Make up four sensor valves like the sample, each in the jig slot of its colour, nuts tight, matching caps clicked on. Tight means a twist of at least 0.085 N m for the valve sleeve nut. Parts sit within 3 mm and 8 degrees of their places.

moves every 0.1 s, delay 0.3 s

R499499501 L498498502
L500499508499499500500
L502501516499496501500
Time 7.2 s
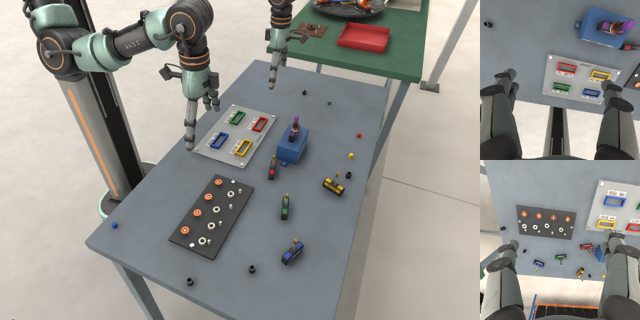C544 R479607393500600500527500596126t500425646i512574647m488574647e406573415 L530619474500600500473500404126t500575645i512426647m488426647e465545519

R499498502 L504504531498493501500
L507505545498490502500
L505506555498489502500
L502503558498489501500
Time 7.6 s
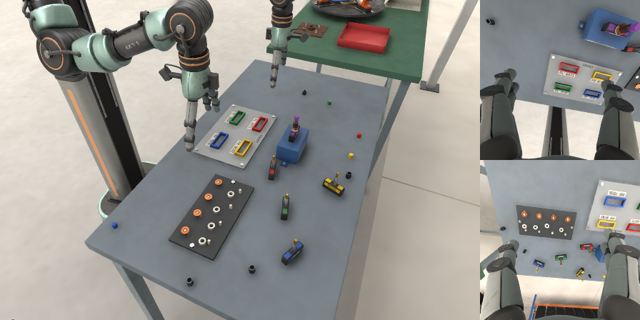C544 R479608393500600500527500596126t500425646i512574647m488574647e406573415 L531620480499600499479498402126t500575645i512426647m488426647e464551523

L497502556499491501500
L493499557500492501500
L488496557501493500500
L484494555502494499500
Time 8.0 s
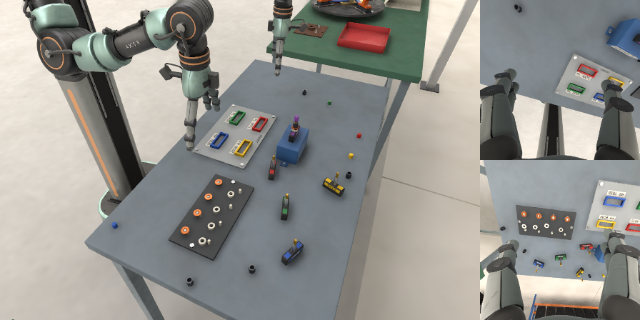C544 R479607393500600500527500596126t500425646i512574647m488574647e406573415 L532622504498600496495495400126t500575645i512426647m488426647e459564536

L481492552502495499500
L478489549502497499500
L479489539502499499500
L483491528502500500500
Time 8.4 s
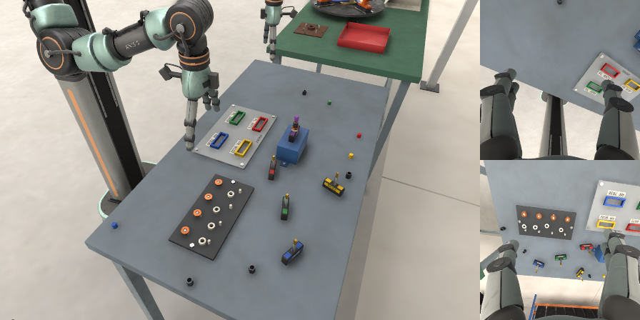C544 R478607393500600500527500596126t500425646i512574647m488574647e406573415 L526620528499600497504497400126t500575645i512426647m488426647e450575551

L490495515
L496498505
L499499500501500500500
hold
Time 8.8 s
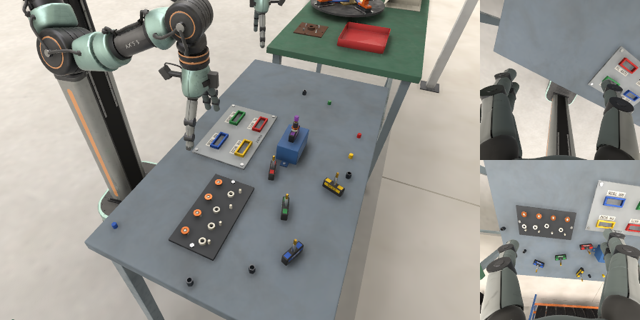C544 R478607394500600500527500596126t500425646i512574647m488574647e406573415 L519616540500600499505499400126t500575645i512426647m488426647e445579561

hold
hold
hold
L499499501
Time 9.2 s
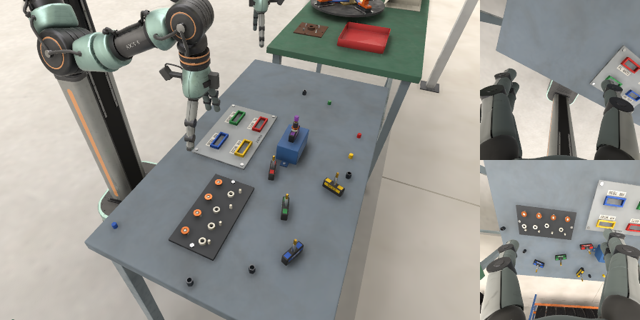C544 R479607393500600500527500596126t500425646i512574647m488574647e406573415 L519616540500600500505500400126t500575645i512426647m488426647e444579561

L498499501
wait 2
L499499501
R499502501 L499502501
R499509501e502509501 L499509501e502508500
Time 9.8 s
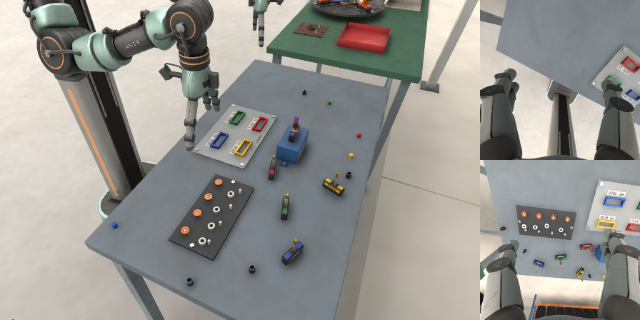C544 R479607393500600500527500596126t500425646i512574647m488574647e406573415 L519616540500600500505500400126t500575645i512426647m488426647e444579561

R499517501e502518501 L499517501e502517500
R499521501e502522501 L499521501e502522500
R500520500e502521500 L500520500e502520500
R499516500e502519500 L499516500e502519500
R498508501e502512500 L498508501e502512500
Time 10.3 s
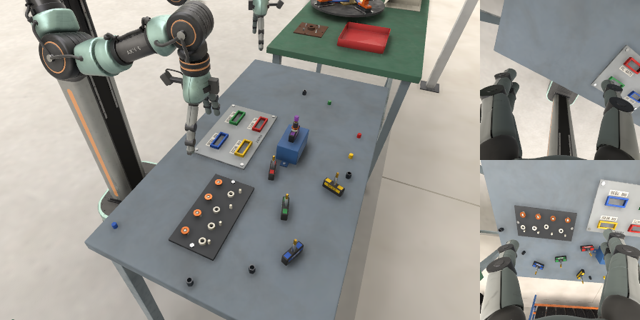C544 R478613394500600500527500596126t500425646i512574647m488574647e406580415 L519622541500600500505500400126t500575645i512426647m488426647e444586561

L499501501
hold
hold
hold
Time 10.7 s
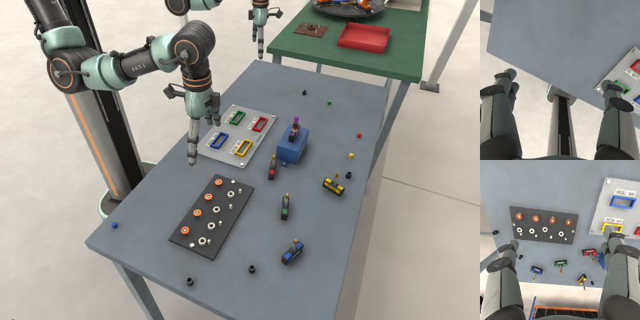C544 R479619393500600500527500596126t500425646i512574647m488574647e406585415 L519628541500600500505500400126t500575645i512426647m488426647e444591561

hold
R500499500 B504499504
B514496513
L500500500 B526492524
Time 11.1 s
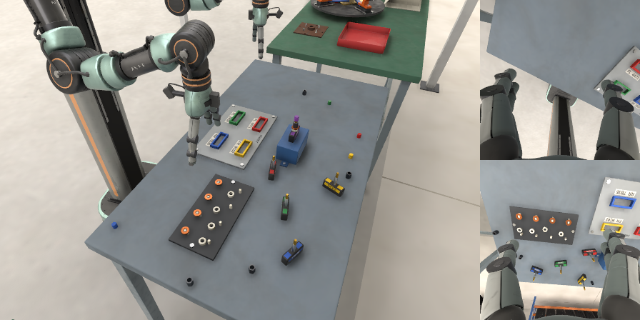C544 R478619394500600500527500596126t500425646i512574647m488574647e406585415 L519628541500600500505500400126t500575645i512426647m488426647e444591561

B536489534
B545487542
B553485549
B556485552
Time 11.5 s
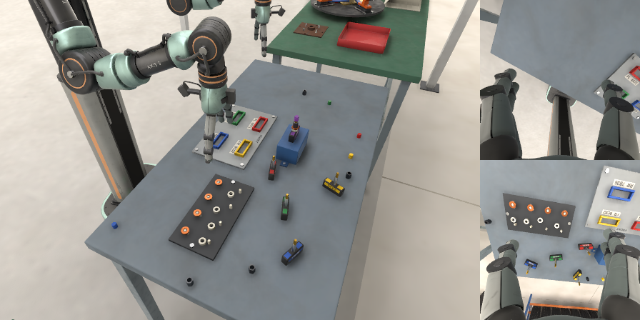C544 R490618395500600500522500598126t500425646i512574647m488574647e415585413 L523627544501600500510500401126t500575645i512426647m488426647e448591560

B557485553
B552486549
B547487544
B540489538
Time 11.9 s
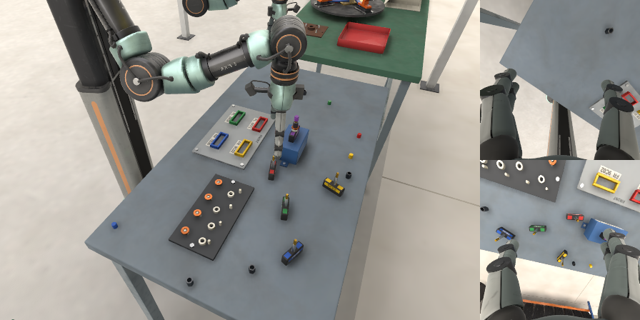C544 R534619402499600500505500600126t500425646i512574647m488574647e458585407 L541628554500600500527500404126t500575645i512426647m488426647e464591558

B530492528
B518495517
hold
hold
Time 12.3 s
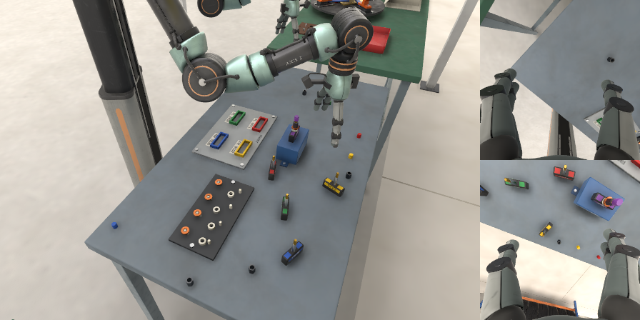C544 R560619411499600500494500600126t500425646i512574647m488574647e480585407 L550628563500600500537500407126t500575645i512426647m488426647e471591558

hold
hold
hold
hold
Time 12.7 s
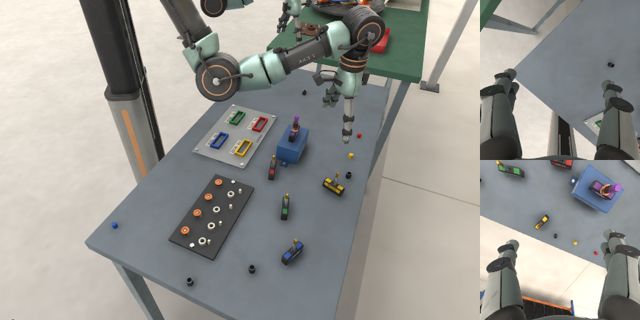C544 R563619413500600500492500600126t500425646i512574647m488574647e487585408 L551627565500600500539500408126t500575645i512426647m488426647e474591559

hold
hold
hold
hold
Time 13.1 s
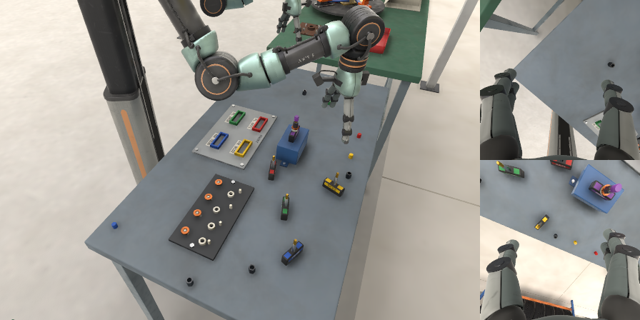C544 R564619413499600500492500600126t500425646i512574647m488574647e488585408 L552628565500600500539500408126t500575645i512426647m488426647e474591559

R499499500t500506500i500494500m500494500
R500501500500501500500t500512500i500488500m500488500
R501502499500503500500t500511500i500489500m500489500
R500503498500504500500t500509499i500490499m500490499
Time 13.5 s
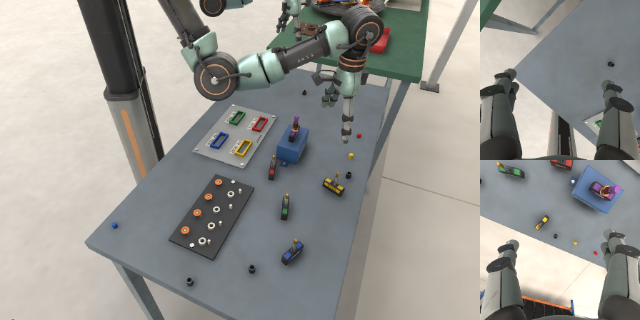C544 R563619413500600500492500600126t500427646i512572647m488572647e488585408 L551628565500600500539500408126t500575645i512426647m488426647e474591559

R499503497500504500500t500507500i500489500m500489500
R498504496500505500500t500506500i500489500m500489500
R499506495500507500500t500506500i500488500m500488500
R501508494500509500500t500507500i500489500m500489500
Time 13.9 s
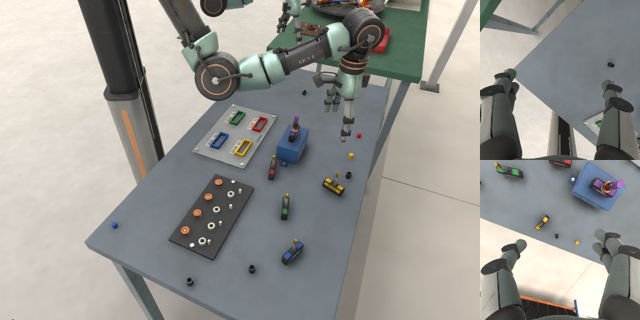C544 R564620412500600500497500600102t500439646i512559647m488559647e488585408 L551628565500600500539500408126t500575645i512426647m488426647e474591559

R501508493500510499500t500507500i500489500m500489500
R501509493500510499500t500508500i500488500m500488500
R501510492500511500500t500509500i500488500m500488500
R501512492500513500500t500509500i500488500m500488500
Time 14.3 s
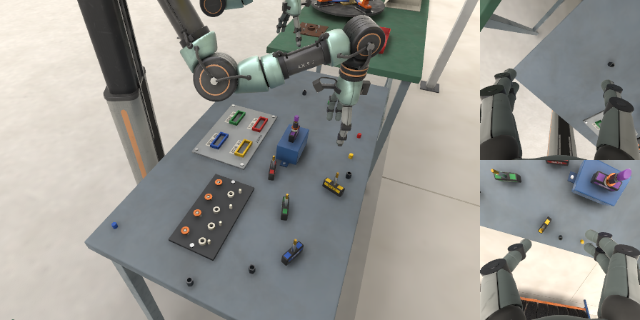C544 R564624409500600500510500599078t500448646i512543647m488543647e487585406 L551628565500600500539500408126t500575645i512426647m488426647e474591559

R501512492500514500500t500509500i500488500m500488500
R501513491500514500500t500510500i500495500m500495500
R501512491499514499500t500512500i500494500m500494500
R501512491499514499500t500512500
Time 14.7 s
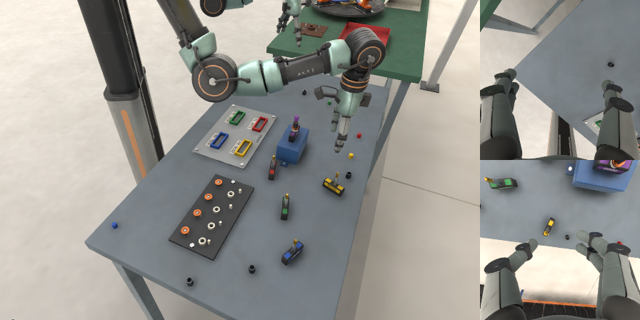C544 R565630406499600501529500596053t500459646i512529647m488529647e487584405 L551628565500600500539500408126t500575645i512426647m488426647e474591559

R501512491500513500500t500503499i500497499m500497499
R501511492500513500500t500510497i500490497m500490497
R501510493500512499500t500503500i500498500m500498500
R501509493500511499500t500510498i500494499m500494499
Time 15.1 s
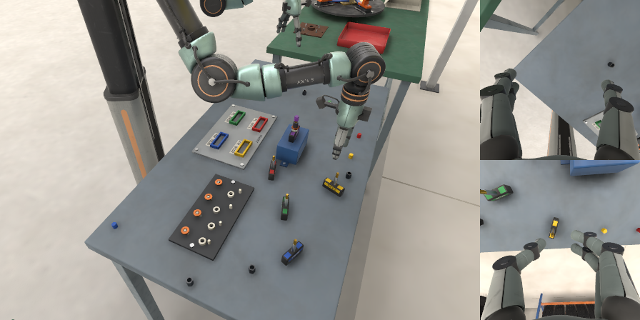C544 R566635402500600500546500589036t500471646i512524647m488524647e487584404 L551628565500600500539500408126t500575645i512426647m488426647e474591559

R500508494500510500500t500500501i500504501m500504501
R500506495500509500500t500500501
R500506496500507500500
R500505496500506500500
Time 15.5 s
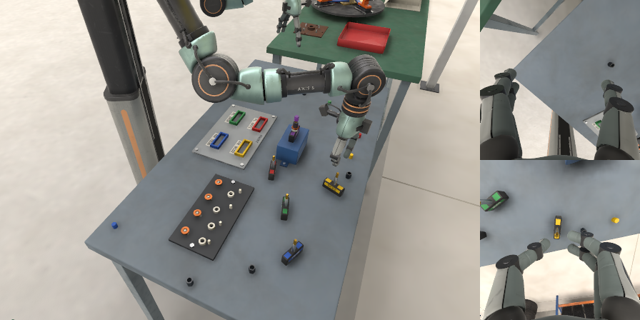C544 R567640398500600500562500578023t500478644i512519646m488519646e487583404 L551628565500600500539500408126t500575645i512426647m488426647e474591559

R500503498500505500500
R499502498499504500500
R499501499
R499500500500501499500
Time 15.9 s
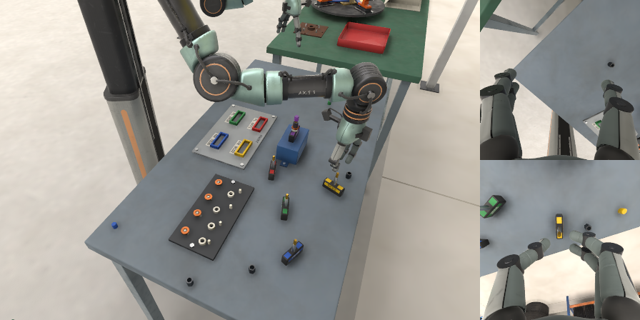C544 R568643396500600501570500572029t500476646i512523646m488523646e488583403 L551628565500600500539500408126t500575645i512426647m488426647e474591559

hold
hold
hold
hold
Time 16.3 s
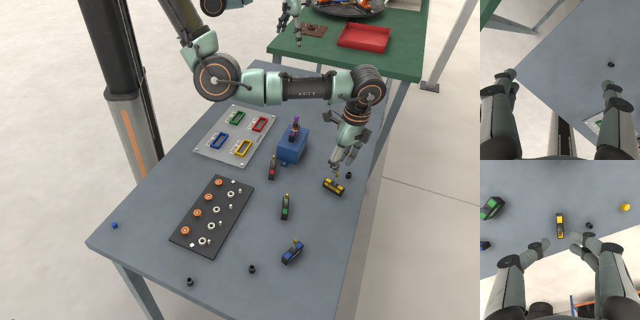C544 R568643396500600500571500570029t500476646i512523646m488523646e488583403 L551628565500600500539500408126t500575645i512426647m488426647e474591559

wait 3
R498498501
hold
hold
R498499500
hold
R499500500
R499505501
R499513501
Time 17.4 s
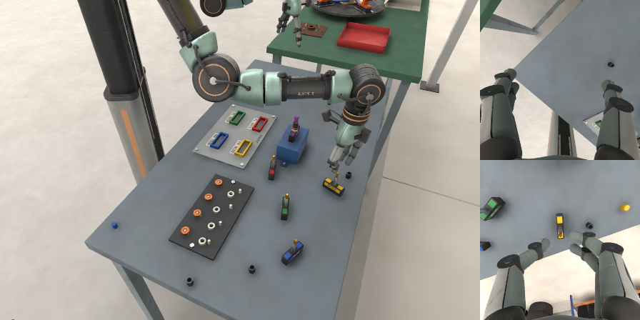C544 R567643396500600500571500570029t500476646i512523646m488523646e488583403 L551628565500600500539500408126t500575645i512426647m488426647e474591559

R499524501500499500500
R500532501
R499533500
R499526501t500504500i500497500m500497500
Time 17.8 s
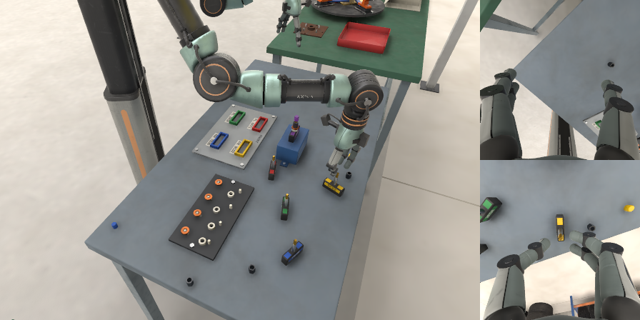C544 R567649396500600500571500570029t500476646i512523646m488523646e488583405 L551628565500600500539500408126t500575645i512426647m488426647e474591559

R499518501t500505500i500496500m500496500
R499512500t500505500i500496500m500496500
R499505500t500505500i500496500m500496500
Rt500505500i500496500m500496500
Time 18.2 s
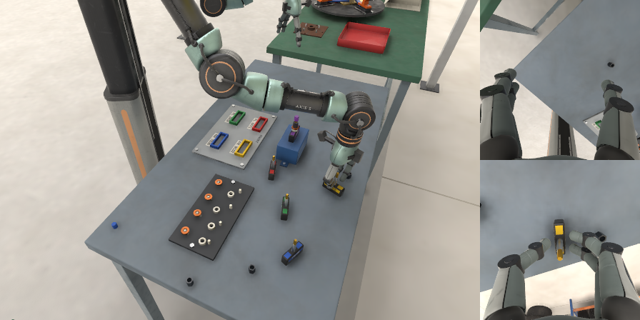C544 R567662396500600500571500571025t500479646i512521646m488521646e491583408 L551628565500600500539500408126t500575645i512426647m488426647e474591559

Rt500505500i500496500m500496500
Rt500503500i500496500m500496500
R498497501t500503499i500499500m500499500
R497491501t500508496i500495498m500496498
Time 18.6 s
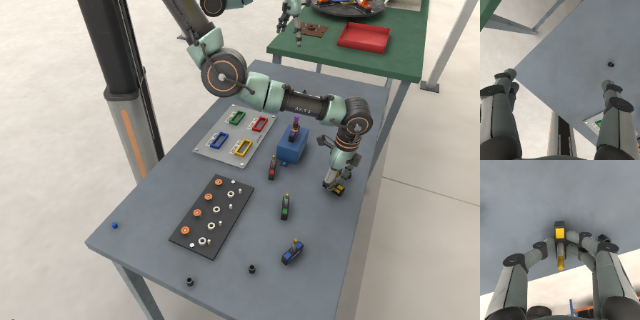C544 R568664396500600500571500571015t500484646i512517647m488517647e492583409 L551628565500600500539500408126t500575645i512426647m488426647e474591559

R494484503500502501500t500513495i500492497m500492497
R484479510500506501500t500513494i500490496m500490496
R471477519500511502500
R459477526500516503500t500512495i500490496m500489496
R451477531500520504500
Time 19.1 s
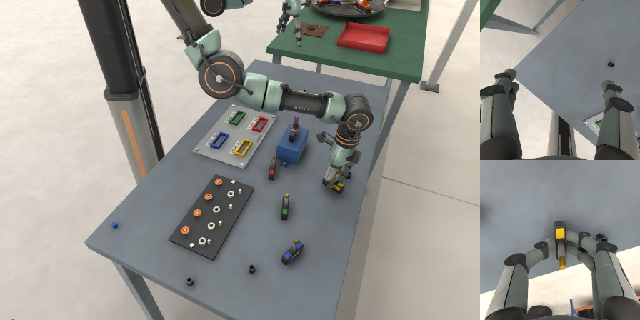C544 R566659398499600500573500569013t500486645i512516647m488516646e486585407 L551628565500600500539500408126t500575645i512426647m488426647e474591559

R448478534500523504500
R447479535501526504500
R448483534502527504500
R449488533502528504500
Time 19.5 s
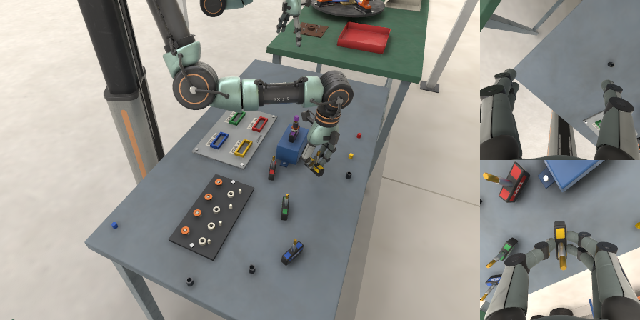C544 R548649409496600500587504548013t500486645i512516646m488516646e468592407 L551628565500600500539500408126t500575645i512426647m488426647e474591559

R449502532502530504500
R450516532503532504500
R455522529503531503500
R458523526503530503500
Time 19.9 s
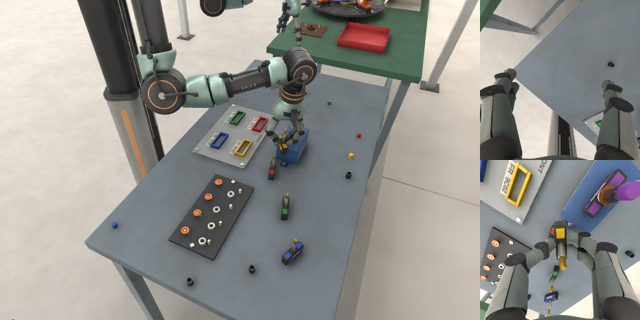C544 R528643422492600504599507515013t500486645i512516646m488516646e454594408 L551628565500600500539500408126t500575645i512426647m488426647e474591559

R471518518502522502500
R483513511501513501500
R492507505501507500500
hold
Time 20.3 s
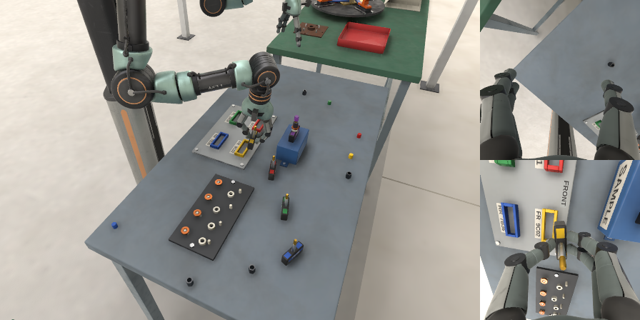C544 R506653435491599512593513466013t500486645i512516646m488516646e432594418 L551628565500600500539500408126t500575645i512426647m488426647e474591559

hold
hold
hold
hold
